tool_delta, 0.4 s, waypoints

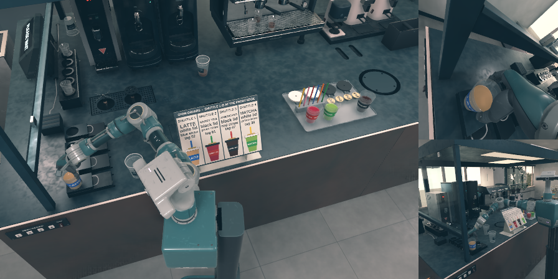R -654 1303 883, -1 100 -1, -89 -1 45, 77, tips 15 2 124, 24 95 126, 6 92 126, -10 43 55, -22 42 51. Base. Camera 1438, 0 77 64, 100 0 0

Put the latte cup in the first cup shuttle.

R500500468500499500519t500482497i499510498m500514500r500498506l501497505 B500499500
